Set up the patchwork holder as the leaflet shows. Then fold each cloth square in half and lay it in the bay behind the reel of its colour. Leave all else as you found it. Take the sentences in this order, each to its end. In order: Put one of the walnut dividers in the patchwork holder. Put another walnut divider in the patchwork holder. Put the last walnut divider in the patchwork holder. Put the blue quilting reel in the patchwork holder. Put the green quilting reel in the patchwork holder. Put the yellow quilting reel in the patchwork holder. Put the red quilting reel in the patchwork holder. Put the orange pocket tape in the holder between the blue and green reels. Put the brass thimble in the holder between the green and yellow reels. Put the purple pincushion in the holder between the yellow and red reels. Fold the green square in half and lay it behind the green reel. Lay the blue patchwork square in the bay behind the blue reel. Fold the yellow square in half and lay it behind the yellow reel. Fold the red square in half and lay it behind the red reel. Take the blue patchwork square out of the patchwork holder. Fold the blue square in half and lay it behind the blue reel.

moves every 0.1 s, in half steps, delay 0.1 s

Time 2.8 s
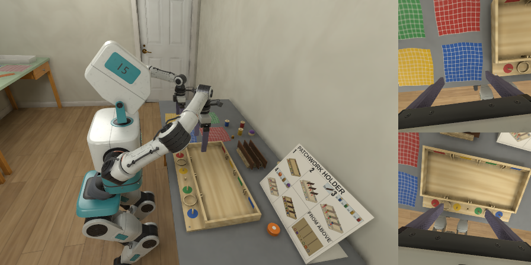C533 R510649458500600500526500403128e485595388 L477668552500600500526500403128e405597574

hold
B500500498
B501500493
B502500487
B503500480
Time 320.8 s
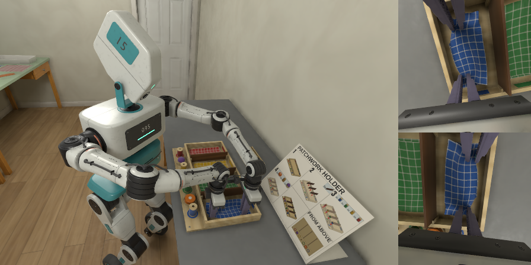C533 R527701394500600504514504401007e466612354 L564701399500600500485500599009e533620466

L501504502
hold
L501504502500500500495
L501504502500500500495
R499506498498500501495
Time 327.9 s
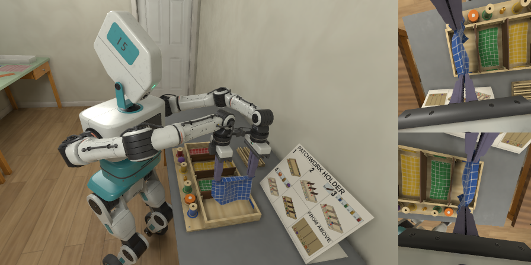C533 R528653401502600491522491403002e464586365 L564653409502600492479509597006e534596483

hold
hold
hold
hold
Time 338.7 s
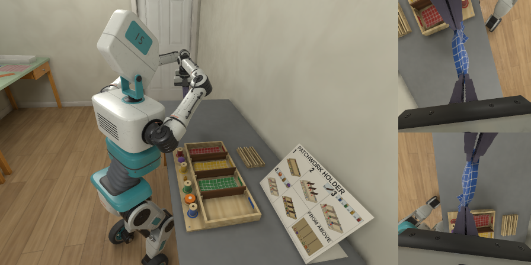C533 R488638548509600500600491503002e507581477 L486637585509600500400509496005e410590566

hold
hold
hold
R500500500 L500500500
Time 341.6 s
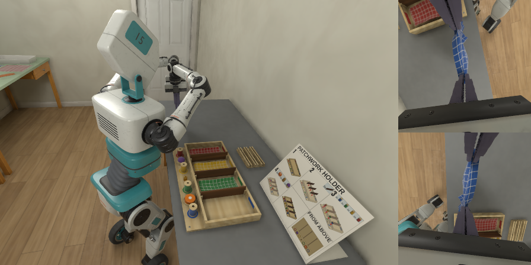C533 R473648544509600501599491510002e506583479 L469647582510600501401510490005e390595573

R475526494501496502500e495502504 L472524495
R480530496 L477530497500498500500
R488534497499498503500 L486536498501498502500
R495540498 L493540499
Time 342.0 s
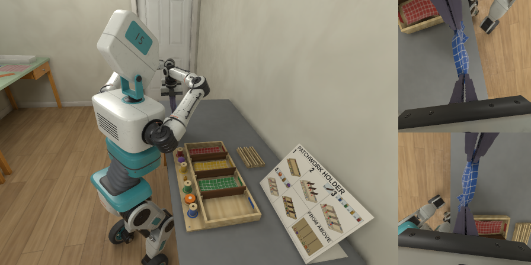C533 R467653543508600502599491512002e505584480 L463653580509600501401509488005e383597574

R502540499499500503500 L503540501499500503500
R512538501 L510538502499500503500
R521536502499500503500 L520536504
R525534502499500503500 L526534504501500502500
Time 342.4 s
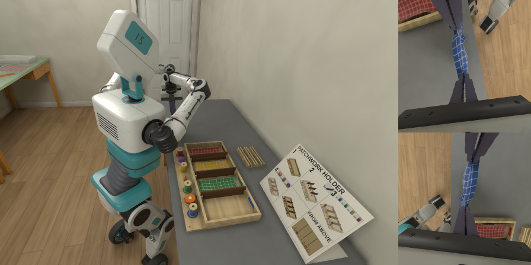C533 R468662543507600501599493512002e507589482 L463662580507600500401507488005e384600575

R528532503499500503500e520516495 L528532505
R528530503499500503500e517512494 L528530505501500502500
R530530504501500502500 L528530505501500502500
R530530504501500502500 L528530505501500502500
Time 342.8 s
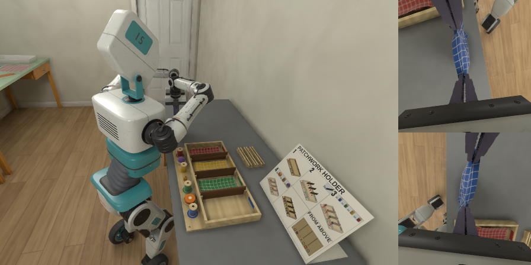C533 R474670544504600500599496512002e512593481 L470670581505600500401505488005e393604575

R530530504499500503500 L531530506501500502500e538508496
R530530504 L531530506501500502500e541506495
R529530502499500503500 L530530504501500502500
R529530502 L528530505501500502500
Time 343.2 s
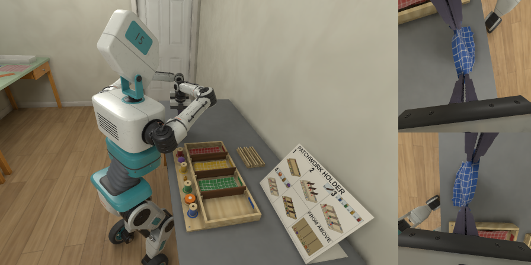C533 R480676545503600500599497512002e515597480 L476676582503600500401503488005e399605574

R530530504501500502500 L529530507
R530530504501500502500 L531530506501500502500
R530530504499500503500 L530530504
R530530504 L530530504501500502500
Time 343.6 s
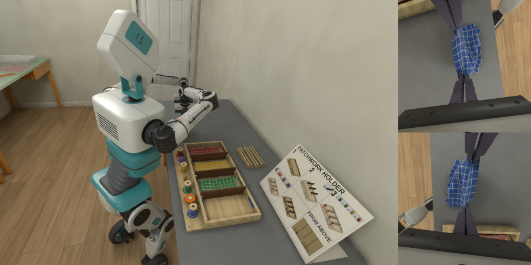C533 R487683546501600500599499512002e518602479 L482683583501600500401501488005e407609572

R530528504 L531528506
R532528503 L531528506
R532528503501500502500e509512496 L533528505
R533528505 L533528505
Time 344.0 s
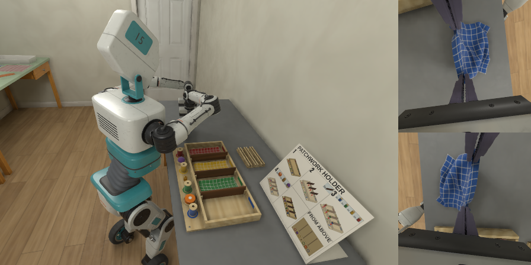C533 R494689546500600500599500512002e521606478 L489689583500600499401500488005e416613569

R535526504 L533526505
R532526503 L533526505
R532528503 L533528505
R530530504 L528530505
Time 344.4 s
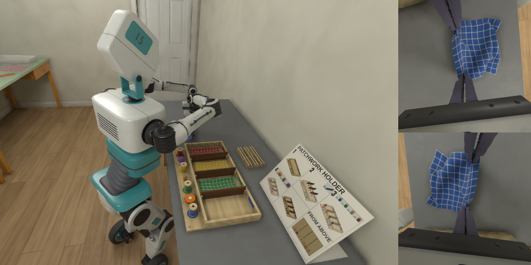C533 R502696547499600500599501512002e523611477 L497696584500600499401500488005e427619563

R523530503 L521530504
R514528502 L515528504
R507522501 L508522503
R503516501 L505516502
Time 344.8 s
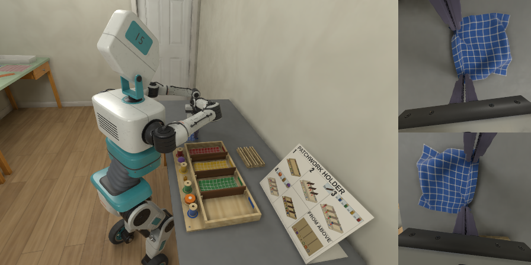C533 R506702548499600500599501512002e523614477 L501702585500600500401500488005e431623560

hold
hold
hold
hold
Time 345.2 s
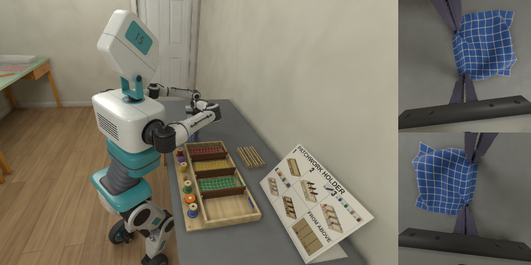C533 R506704548500600500599500512002e523615477 L502703585501600500401501488006e432624559

R499500498500500500512 L499502498501500502510
L500504500501500502508
hold
hold
hold
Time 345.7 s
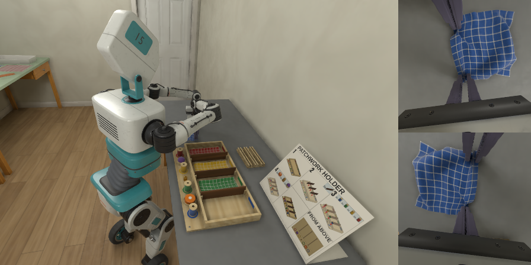C533 R506704548500600500599500512012e523615477 L502704585500600500401500488014e433624558

R500500500
R500500500500500500514 L500498500499500498515
hold
hold
